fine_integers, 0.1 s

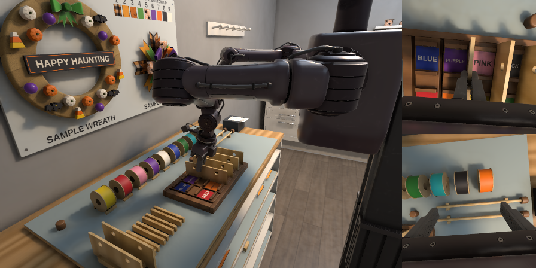R 604 -294 214, 37 0 -93, 0 -100 0, 110. L 470 52 82, 23 0 -97, 0 -100 0, 6. Base. Camera 72 709 527, 47 -80 -37, -87 -50 -3
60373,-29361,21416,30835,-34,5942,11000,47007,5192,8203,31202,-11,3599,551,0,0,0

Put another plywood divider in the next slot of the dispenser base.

60369,-29364,21414,30824,-31,5944,11000,47015,5187,8211,31171,1,3614,2351,0,1,-2
